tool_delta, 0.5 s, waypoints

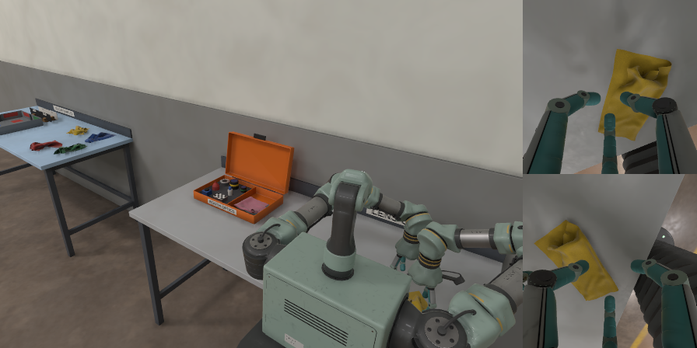R 496 826 816, -1 100 0, -80 0 -60, 70, tips 0 -43 147, 37 21 147, -37 21 147. L 523 865 986, 1 100 1, 75 0 -66, 33, tips 0 26 145, 21 -12 145, -20 -12 145. Base. Camera 966, 0 43 90, 100 -1 0

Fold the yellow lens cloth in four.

R500500500t500500500i499500500m500500500 L504559548498502535508t500502501i504499502m496498502 B500500500
